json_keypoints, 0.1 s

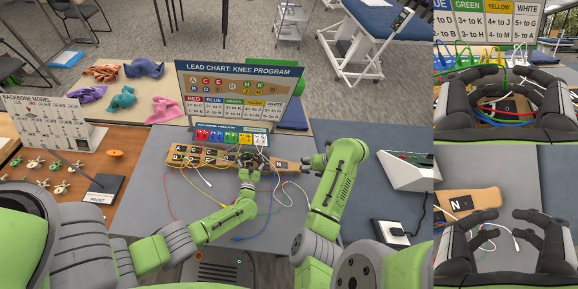R 490 -365 869, 25 -4 -97, -18 -98 0, 19, tips 18 -18 131, 18 18 131, -18 18 130, -18 -18 131. L 552 -107 851, 100 -10 -1, -10 -100 0, 20, tips 18 17 131, 18 -18 131, -18 -19 131, -18 18 131. Base. Camera 105 6 1548, 57 7 -82, 11 -99 0
{"right": {"points": [459.9, -359.2, 985.3, 493.8, -345.2, 869.4, 486.9, -383.9, 869.3], "thumb": [18.4, -17.7, 130.6], "index": [18.4, 17.6, 130.6], "middle": [-18.4, 18.1, 130.4], "ring": [-18.4, -17.8, 130.7]}, "left": {"points": [432.3, -95.2, 852.3, 549.9, -126.5, 851.3, 553.7, -86.7, 851.3], "thumb": [18.4, 17.5, 130.7], "index": [18.4, -18.5, 130.9], "middle": [-18.4, -18.8, 130.7], "ring": [-18.4, 18.2, 130.8]}, "base": [0.0, 0.0, 0.000]}

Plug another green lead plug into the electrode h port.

{"right": {"points": [459.8, -359.0, 985.4, 493.7, -345.3, 869.4, 486.8, -383.7, 869.4], "thumb": [18.4, -18.1, 130.6], "index": [18.4, 18.0, 130.5], "middle": [-18.4, 18.4, 130.8], "ring": [-18.4, -18.2, 130.2]}, "left": {"points": [399.5, -92.8, 860.2, 517.2, -123.5, 859.6, 520.8, -84.8, 859.7], "thumb": [18.4, 17.1, 130.8], "index": [18.4, -17.7, 130.8], "middle": [-18.4, -18.0, 130.7], "ring": [-18.4, 17.8, 130.7]}, "base": [-0.1, 0.0, 0.000]}
